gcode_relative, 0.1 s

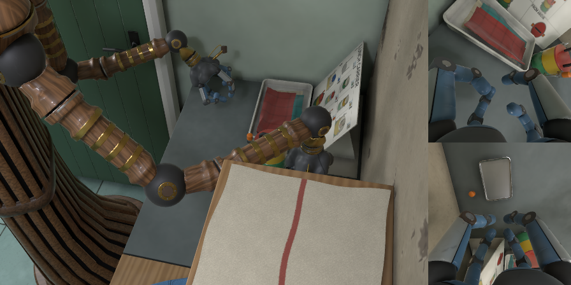R 744 -405 971, -1 1 -100, -26 96 1, 31, tips 0 -25 179, 26 0 179, 0 25 179, -25 0 179. L 651 114 906, 52 -42 -74, 53 -52 67, 27, tips 0 20 172, 34 0 132, 0 -27 179, -34 0 132. Base. Camera 323 -1169 2155, 13 65 -75, 96 -27 -6

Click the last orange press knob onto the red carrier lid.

T1 G91 G1 X8.6 Y-14.1 Z-5.9 A0.0 B0.0 C0.0 S30.8
T2 G91 G1 X0.0 Y0.0 Z0.0 A0.0 B0.0 C0.0 S26.7
T2 M100 (thumb) 0.0 -0.9 -0.5
